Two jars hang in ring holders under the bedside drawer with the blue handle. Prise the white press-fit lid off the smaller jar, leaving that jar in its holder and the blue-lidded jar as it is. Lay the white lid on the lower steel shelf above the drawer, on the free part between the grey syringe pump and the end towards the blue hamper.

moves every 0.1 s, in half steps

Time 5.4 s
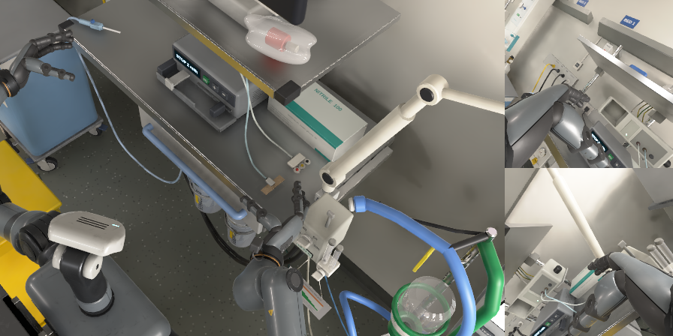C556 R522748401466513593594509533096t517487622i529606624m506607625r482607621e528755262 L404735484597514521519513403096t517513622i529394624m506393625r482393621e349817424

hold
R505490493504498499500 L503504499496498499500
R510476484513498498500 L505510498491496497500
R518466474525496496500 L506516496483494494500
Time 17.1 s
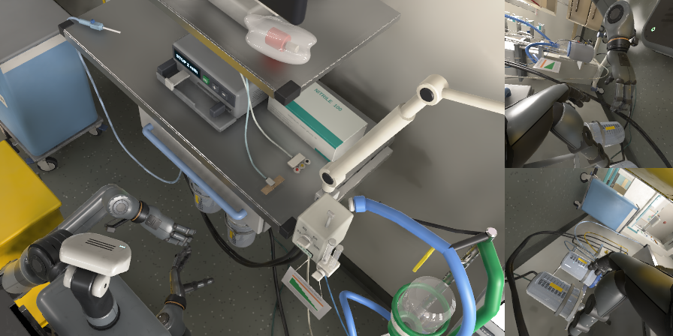C556 R479909428575514564435500576096t517487622i529606623m506607625r482607621e488873301 L460876445538581545424500565096t517513622i529394623m506393625r482393621e358860395

R500540500e500542500 L500540500e500542500
R500538500e501542498 L500540500e500542500
R500540500e499542497 L500538500e500542500
R501538498e497542497 L500536500e499542502
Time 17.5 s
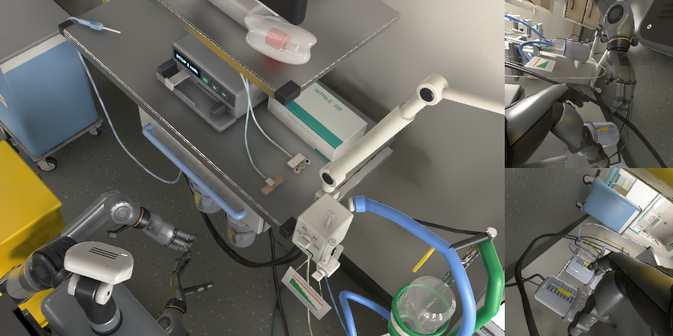C556 R479918428575514564435500576096t517487622i529606623m506607625r482607621e488882301 L460884445538581545424500565096t517513622i529394623m506393625r482393621e358869396

R500528500e496542494 L500528500e500540506
R500518500e497528497 L500518500e501528504
Le500512500
hold
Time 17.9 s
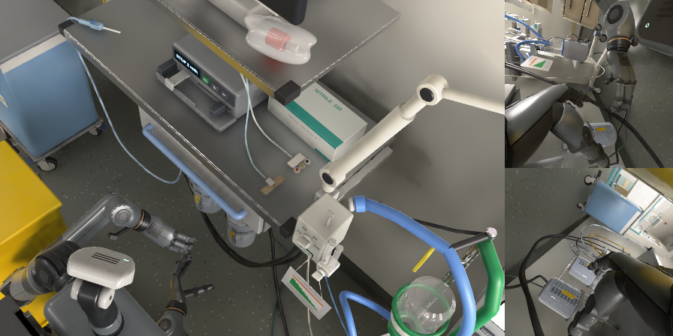C556 R479921428575514564435500576096t517487622i529606623m506607625r482607621e488888300 L460887445538581545424500565096t517513622i529394623m506393625r482393621e358875396

hold
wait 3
Lt500503499i500496498m500498499
Lt500511495i501486493m500492496r500495498
Lt500518490i502480487m500485491r499489494
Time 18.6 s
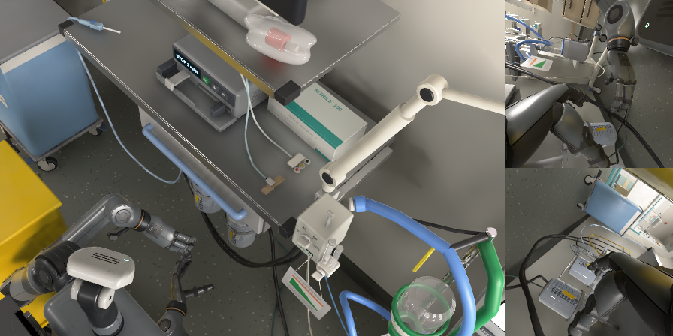C556 R479921428575514564435500576096t517487622i529606623m506607625r482607621e488888300 L460888445538581545424500565096t517516621i529392623m506391623r482392621e358875396

Lt500520487i502481487m500484489r498481487
Li502487488m500484488
Lt500508494m500489491r499491492
Lt500503496r499493494
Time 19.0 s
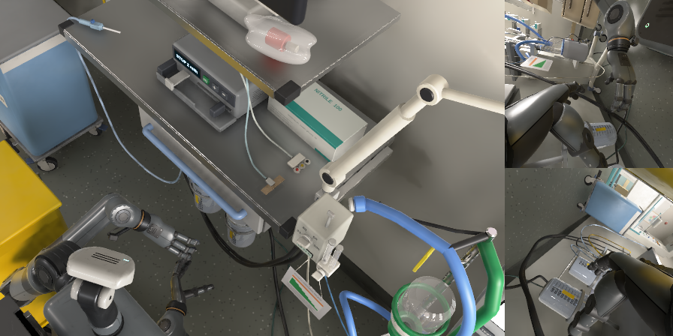C556 R479921428575514564435500576096t517487622i529606623m506607625r482607621e488888300 L460888445538581545424500565096t517535609i532373609m506373611r480375609e358875396

hold
Lt500501498i500499499
Rt500498500i500503499m500501500
Rt500492496i501510495m500506497r500503499
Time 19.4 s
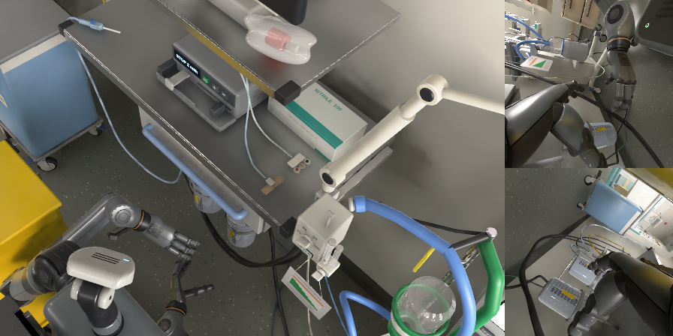C556 R479921428575514564435500576096t517486621i529607623m506608625r482607621e488888300 L460888445538581545424500565096t517536607i532370606m506369608r480369604e358875396

Rt500483491i502516490m500514491r499510494
Rt500480487i502520486m500516489r498516489
Rt500483488i502515488m500517487r498517488
Ri501510491m500512490
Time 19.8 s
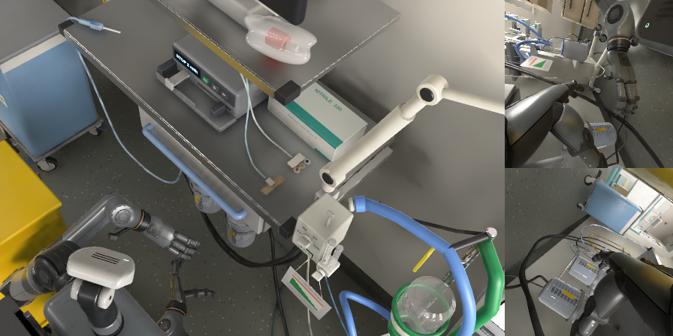C556 R479921428575514564435500576096t517465608i531627609m506626612r480624610e488888300 L460888445538581545424500565096t517536607i532370606m506369608r480369604e358875396

Rr499509492
hold
Rt500501500i500497503m500499501r500499501 Lt500499501i500501501m500502501r500502501
R506502513t500504502i499493505m500495504r500496504 L517504500500498500500i500502501m500501500r501505504
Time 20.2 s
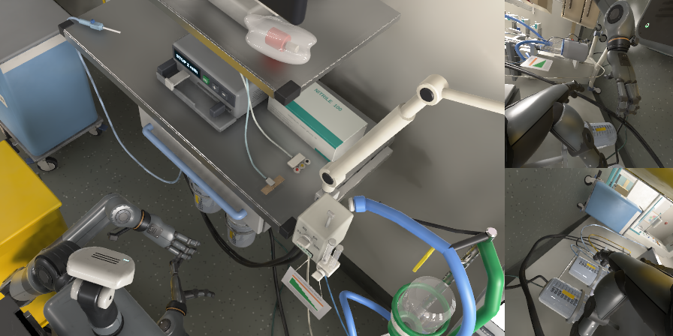C556 R479921428575514564435500576096t517464607i532629608m506630608r480629606e488888300 L460888445538581545424500565096t517536607i532370607m506370608r480370605e358875396

R516506531i499493505 L542508502502494501500t500491507i500506504m500504502
R527512550t500505504i499493505m500496504r501495504 L566514505502490501500t500497502i500503503m500503503r500502502
R532514565t500504506m500496504r501495504 L583518506503488499500t500494504i500503502m500502501r500501501
R539514574t500504505m500496504 L597520507503488499500t500501499i500499499m500499500
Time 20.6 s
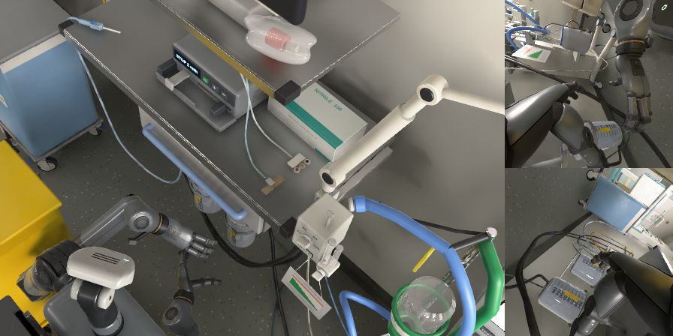C556 R485924440575514564435500576096t517470614i531621614m506624614r480622611e491889310 L475891446535580549419499559096t517531611i531375610m506373610r480374608e367879402

R546514578t500503503m500499501 L603522509504488501500t500497502i500502501m500501500
R553514578t499508503i500494503m500497501 L603520520504488499500t500487507i500507504m500505502
R557510578t500501500i500500501m500498501 L600518534503490499500t499477511i500513507m500508503
R557506572t500504502i500497501m500497501 L589518549501492498500t500505497i500499500m500500502
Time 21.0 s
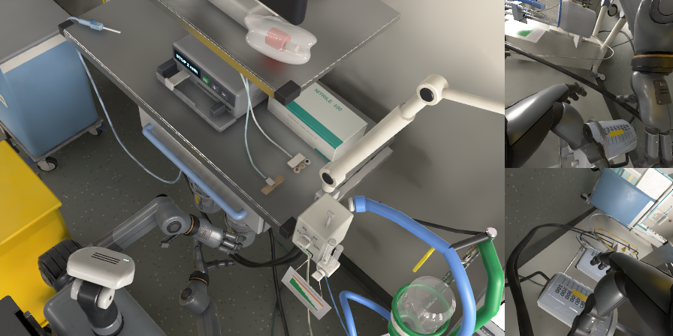C556 R497927457575514564435500576096t517475616i530618616m506621615r481621612e497885328 L497895452530579553414497552096t516516619i530383614m506378612r480374608e385884411

R556504563t500510505i500494502m500495502 L574516561t500512493
R552502557t500497499i500502499m500500501 L561512567502498501500
R546502549m500502500 L548508568
R540502542 L535506562501500498500
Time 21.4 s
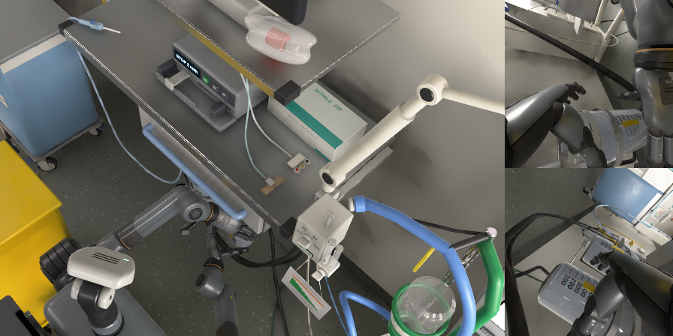C556 R508927469575514564435500576096t517474616i531619615m506621616r481621612e503878342 L509898466529579554414497550096t516531610i531376611m506374612r480374608e399883420

R536502536 L530506553
R529500532 L525506543
R525500526 L519504535
R516500514 L512500521
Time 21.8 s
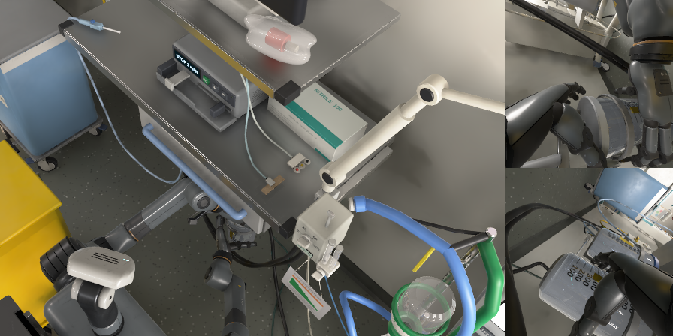C556 R514928475575514564435500576096t517472615i531620615m506621616r481621612e505872352 L514899474529579554414497550096t516532610i531376611m506374612r480374608e406880425

hold
R500500500 L499500502
hold
hold
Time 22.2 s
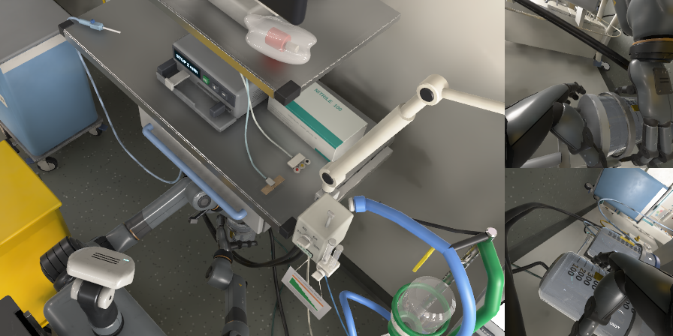C556 R515928475575514564435500576096t517472615i531620615m506621616r481621612e505872353 L514899476529579554414498550096t516532610i531376611m506374612r480374608e406880425

hold
R502500505502500501500t500503501i499494504m500496503r500496503 L497498508t500498503i500503502m500505503r500504503
R507502509t500504501i499493504m500495503r501495504 L493496514t500495505i500504503m500506504r501505504
Rt500504501i499493504m500494503r501495504 Lm500506504
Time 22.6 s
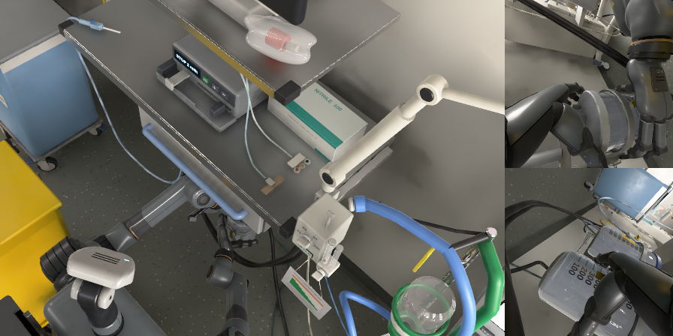C556 R516928477575514564435500576096t517476616i530615618m506618618r481617615e504870355 L513899478529579554414497550096t517528614i531378613m506378615r480378611e406880426

Rt500505502i499494504m500495504r501494504 Lt500496503i500503503m500505504r501505504
Rt500505503m500496503r501493504 Li500503503m500505504r501505504
Ri499494503m500496503r501493503 L500500500t500498501i500504503m500500499r501505504
Rt500502501i500497501m500494503r501494503 Li499505504r501506503
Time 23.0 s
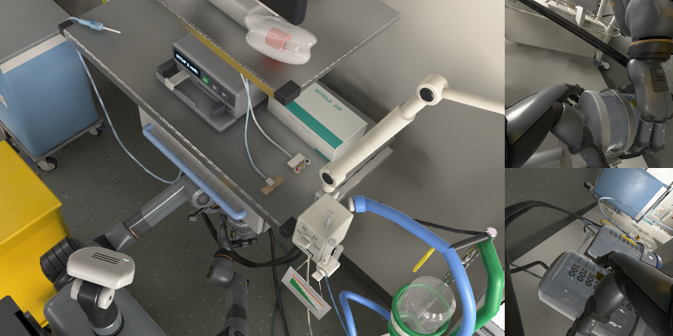C556 R515928477575514564435500576096t517481619i529609622m506612622r482610620e504870355 L513898477530579554414498550096t517525616i530381616m506381617r481384616e406880426

Rt500499499m500494503r501495502 Lt500498500i500500499m500498498r501506503
Rm500494502r500496501 Lt500499500i500500499r501506503
Rt500504502m500495501r500501500 L499502502499500502500t500497501
Rt500506503m500495500 Lt500496502i500499500r500504502
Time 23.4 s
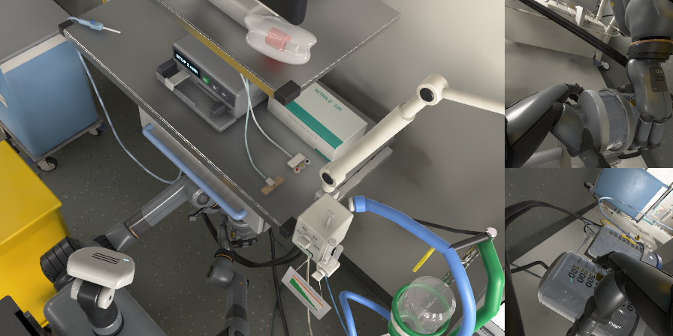C556 R515928477575514564435500576096t517482619i529609622m506605625r482608621e504870355 L513899478529579554414497550096t517522617i531380615m506379616r482390619e406880426

Rt500506503m500495500 Li500499500r500504502
Rt500502501m500499500r500499500
Rt500514503i500492502m500495501r500496501 Lr500503501
Rt500529504i499484504m500490501r500494502 Lr501506500
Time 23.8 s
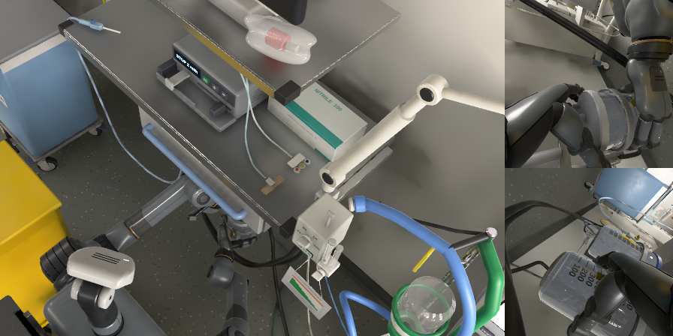C556 R516928477575514564435500576096t517487621i529606622m506605624r482608621e504870355 L513899478529579554414497550096t517519619i531379614m506379616r482395621e406879426

Rt500540503i499478505m500485501r500494502
Ri499479504m500484501r500493502 Lt500502499i500503502m500501501r499490496
Rt500534502i499478504r500491502 Lt500491503i499509504m500504501
Rt500534502i499478504 Lt500477506i499516506m500508502
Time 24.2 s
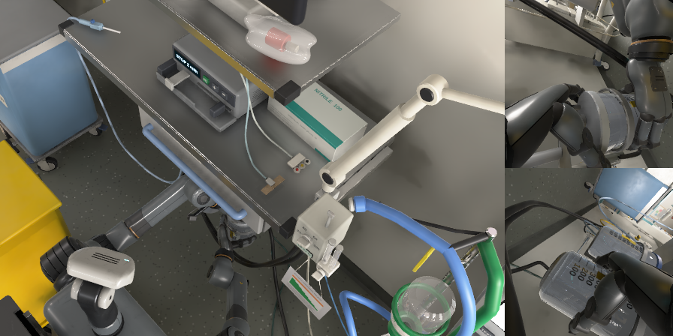C556 R515928477575514564435500576096t517491622i529606623m506605624r482608621e504870355 L513899478529579554414497550096t517518619i530381616m506380617r482389618e406879426

Ri499478504m500483501 Lt500465506i499520507m500511503
Lt500469504i499518506
Lt501468503i499521507m500511504r500502501
Lt502470503i499522507m500512504
Rt499533502i499477505 Li499522507
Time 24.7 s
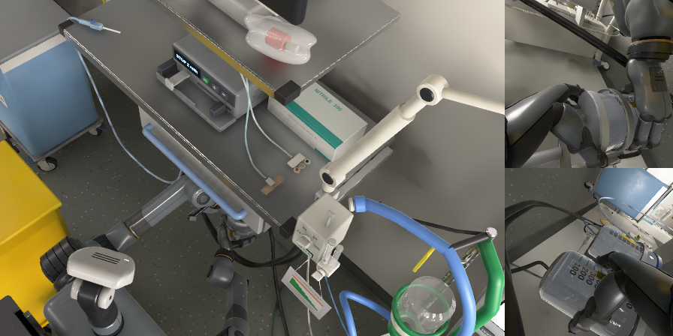C556 R515928477575514564435500576096t518491623i529607622m506606624r482608620e504870355 L513899478529579554414497550096t516510621i530384617m506383618r481387618e406879426

Li499522507m500512503
R500504500 L500498500
R502508501 L498496499503500499500
R501512498t498532502i499476505 L500492500
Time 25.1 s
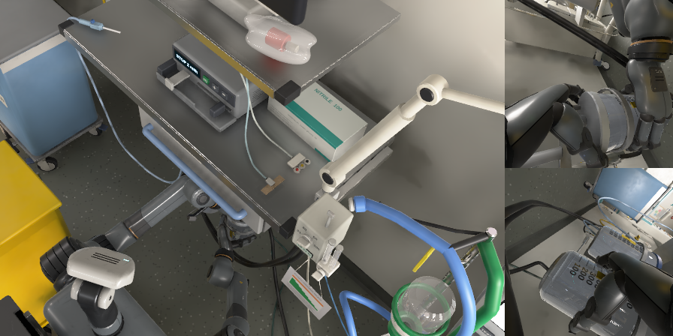C556 R515928477575513565435499576096t517491622i529607622m506606624r482608620e504870356 L513899478530578555414497551096t516511621i530385617m506384618r481388618e406880426

R501514496 L501486498503500497500
R501516496 L501480498505500498500
Re498492510 L501476498506498496500
R501516496 L500484500505498498500t503469503i499520506m500510502
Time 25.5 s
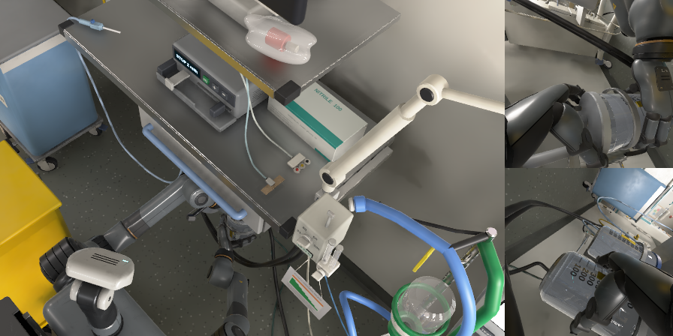C556 R515928477575513565435498576096t515491622i529607622m506606624r482609620e503869357 L513895477531576558413498550096t516511621i530385618m506385619r481388618e405880426

L500488500504500499500
Rt502531502i499477505 L500490500
L501494503500500500500
hold
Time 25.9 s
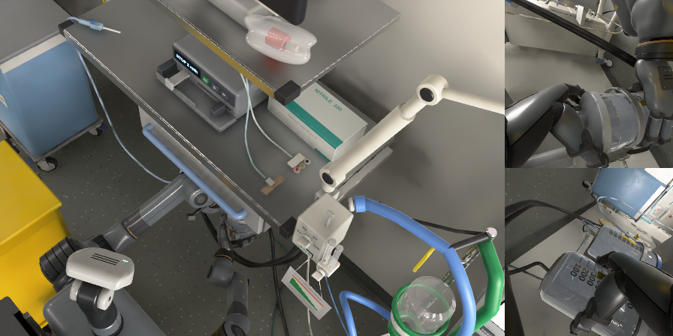C556 R515928477575514565435498576096t515491622i529607622m506606624r482609620e504868358 L513892477532574559414497550096t516511621i530385618m506385619r481388618e405880426

hold
L500502500500500500500
hold
R501514496t502522503i499482504m500486501r500492502 L499502497
R501510496t501508502i500494502m500495501r500497501 L489498483
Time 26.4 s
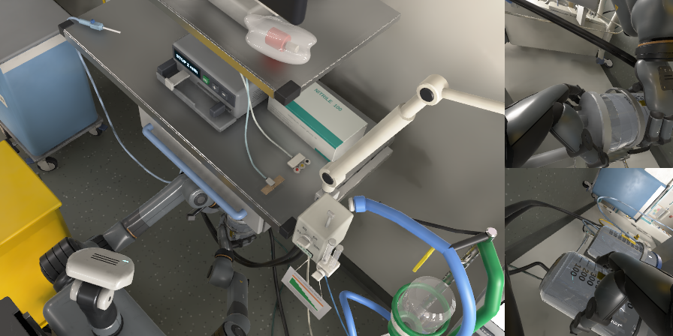C556 R515928477575514565435498576096t515491622i529607622m506606624r482609620e504868358 L513892477532574559414497550096t517510621i530385618m506384619r481388618e405880426

R501504496t500499500i500501500m500501500r500501500 L478492462498502499500
R501500496i500501499m500501500r500501499 L465484443498504499500
R501496496t499500500i500501499m500502499r500502499 L456474429497508497500t503470503i498521507m499509502
Rt499500500i500501499m500502499r500502498 L452464421495512496500
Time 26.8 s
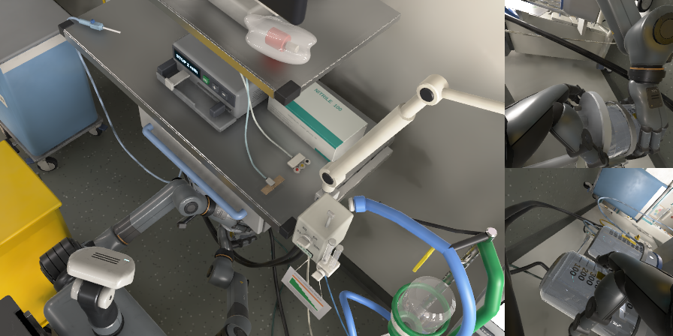C556 R515928477575514564435499576096t516487622i529610621m506608624r482611619e505869356 L506889465535575557415499553096t517510621i530385618m506384619r481388618e397882421

R500496500t500496499i501506497m500505497r499506496 L449456418493514495500e455508467
Rt500487493i501513491m500510493r499509493 L450450420491518495500
R496498499t501480490i502516488m500514491r499511492 L452444421491520495500
R486500486t501484491m500512492r499511492 L454440426491522495500
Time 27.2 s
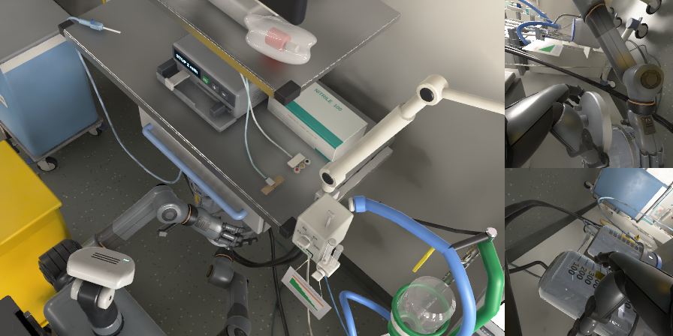C556 R515927477575514564435499576096t516476617i531621613m506618618r481619613e505869355 L496879448544576548423505563096t517511621i530385618m506385619r481388618e387883415

R473500469t501494496i501505496m500506496r499506496 L455434431490522492500
R459500453i500500501r500501499e511532445 L457426436489522490500
R448498445i500497503r500498502e506534436 L459422436486524491500
R440496436i500496503e496538428 L461416443486524491500
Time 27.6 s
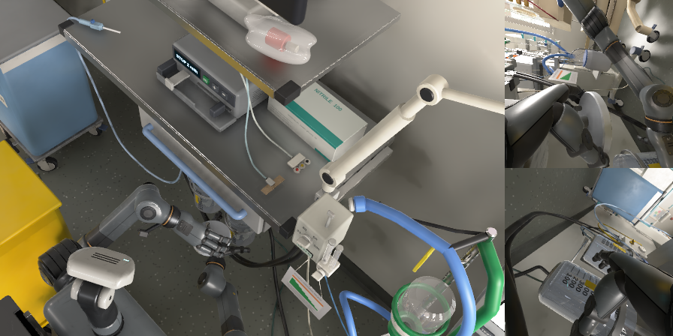C556 R508927469575514564435500576096t517469612i531626610m506624614r480625609e507876345 L488865434555576536433514573096t517511621i530385618m506385619r481388618e383883414

R440494431e487538423 L464412451489524490500
R441494428e485534424 L469406457490522488500
R445494427i500499501e484528426 L471402464488520487500
R454494428e487522429 L472400473487518489500
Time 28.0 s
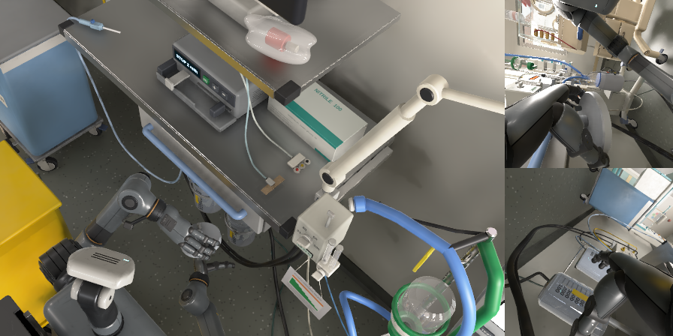C556 R494926452575514565435500576096t517470612i531623612m506624614r480623611e504883328 L480844422567573517450527582096t517511621i530385618m506385619r481388618e388881420

R462494429e490514435 L474396482490516488500
R470494436e494510440 L477394494490512488500
R476494442 L480394503491510488500
R480496448 L481394517491504488500
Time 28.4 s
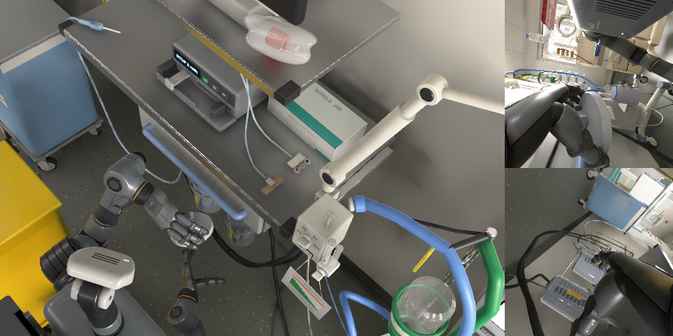C556 R487925438575514565435500576096t517470612i531622613m506624614r480623611e503886315 L474821420574567505460536584096t517511621i530385618m506385619r481388618e400875434

R482496455 L482398527493500489500e545446563
R485496465 L480402537495496490500e538442558
R489498473 L481406546497490490500e526436556
R495498483 L482412557498486493500
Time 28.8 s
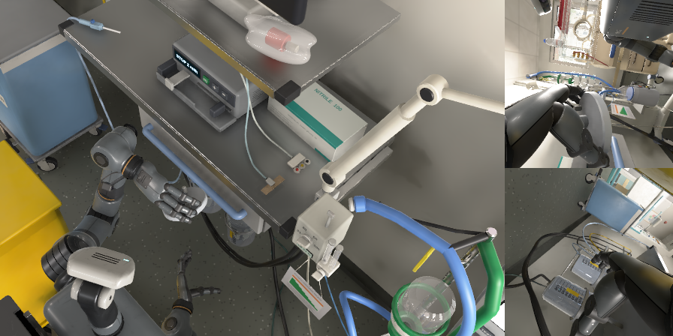C556 R484924431575514565435500576096t517470612i531622613m506624614r480623611e502886308 L471802426578563504461542582096t517511621i530385618m506385619r481388618e408862447

L483418564498484493500
R500500500 L481424572500480494500
L479432577501478496500
L477438581503476497500t502469503i499521506m499509502e485444529
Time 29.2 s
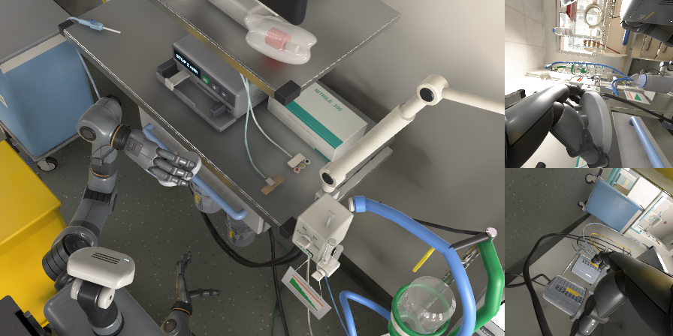C556 R483924429575514564435500576096t517470612i531622613m506624614r480623611e502886307 L466783443579560516451544575096t517511621i530385618m506385619r481388618e406848456

L478446584503474497500e486450522
L475450587504472499500
L472456590504470499500
L471460592504470499500
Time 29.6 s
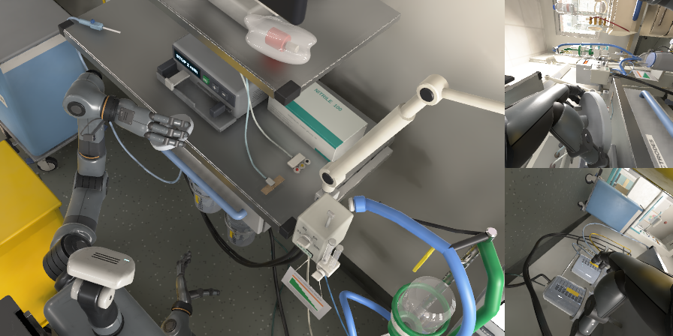C556 R483924429575514564435500576096t517470612i531622613m506624614r480623611e502886307 L461772463574558533438543565096t517511621i530385618m506385619r481388618e401837461

L471466592506470502500e473460509
L469468593505470504500i499521506m499508502
L468472595505470504500
L465478596507468505500
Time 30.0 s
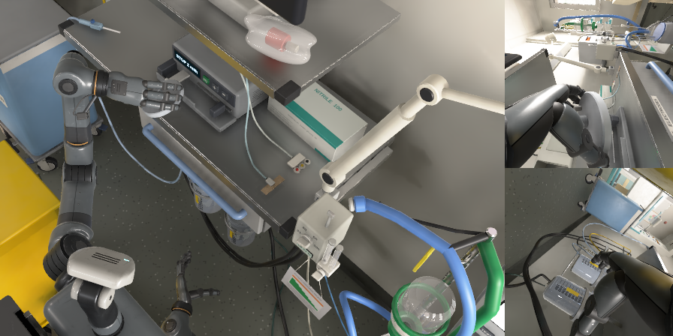C556 R483924429575514564435500576096t517470612i531622613m506624614r480623611e502886307 L454765484564559549424540552096t517511621i530385618m506385619r481388618e394828462

L464482595507468505500
L462484595506470506500e475468499
L462488595505470508500e479468499
L462492595505472508500i499521506m499508502e475466498
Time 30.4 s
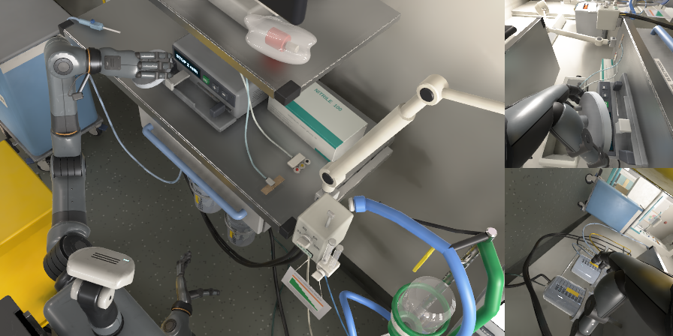C556 R483924429575514565435500576096t517470612i531622613m506624614r480623611e502886307 L445761505549559564413535535096t517511621i530385618m506385619r481388618e389821462

L459496596507472511500i499521506m499508502e478466496
L457502595503472514500i499521506m499508502e484464498
L458506593503474516500i499521506m499508501
L460518594500478519500
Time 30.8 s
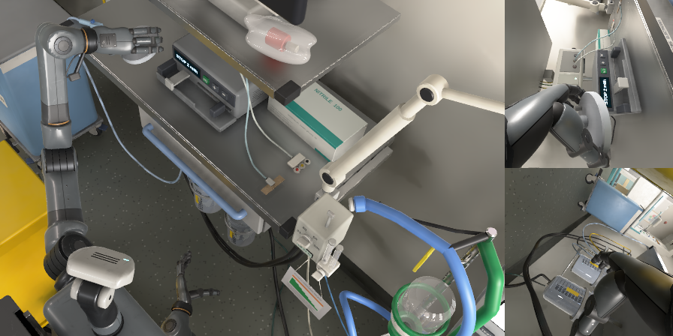C556 R484924429575514564435500576096t517470612i531622613m506624614r480623611e502885307 L435761526530561573405525517096t517511621i530385618m506385619r481388618e385812462

L467530592496482524500
L486550580489490526500i499521506m499508502
L506568566485496524500i499521506m499508502
L520576550487502519500i499521506m499508502
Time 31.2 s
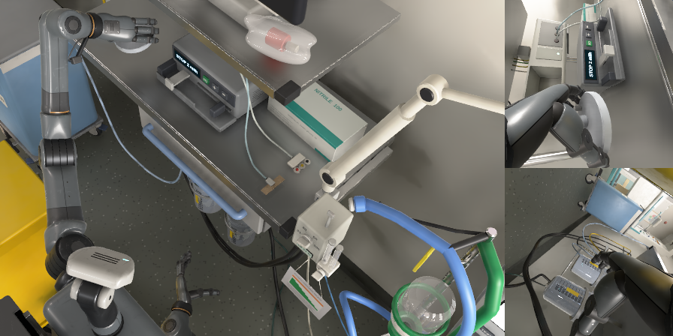C556 R483924429575514564435500576096t517470612i531622613m506624614r480623611e502886307 L430771543513571570401510508096t517511621i530385618m506385619r481388618e387803461

L526572535491504512500i499521506m499508502
L522566527494504506500t502468503i499521506m499508502
L517558523496502505500i499521506m499508502
L510550519i499521506m499508502e508528503
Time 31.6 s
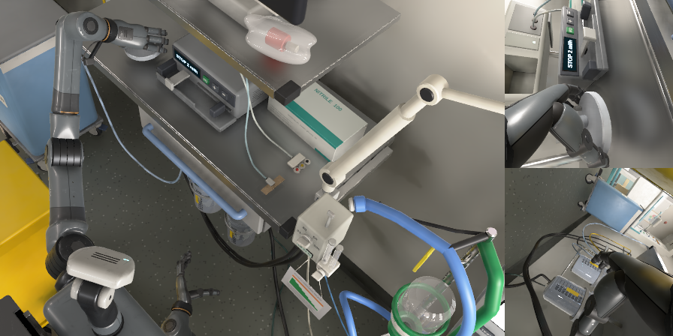C556 R483924429575514564435500576096t517470612i531622613m506624614r480623611e502886307 L434786549510575565401504510096t517511621i530385618m506385619r481388618e390806463

L506540513i499521506m499508501
L504532508498500499500i499521506m499508501
L501522504i499521506m499508501
L502512501t503468503i499521506m499508502
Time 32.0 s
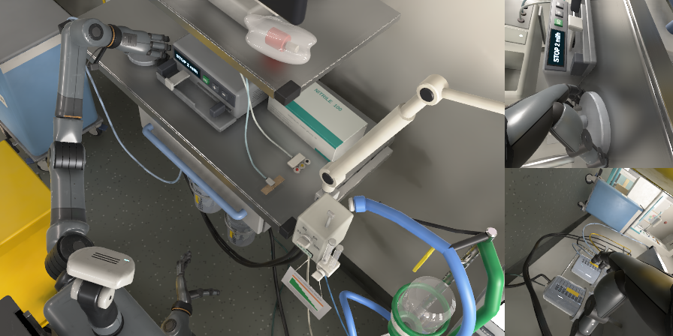C556 R483924429575514564435500576096t517470612i531622613m506624614r480623611e502886307 L435793552510575565401504510096t515511621i530385618m506385619r481388618e390810463

Lt505468503i499521506m499508502
Lt506468503i499521506m498508502
Lt507468503i499521506m498509502
Lt505476503i499516505m499506501
L501506503t501492502i500505502m500502500
L501504503t499500500i500499500m500499500r500499500
Lt499502499i500499499m500499499r500498499
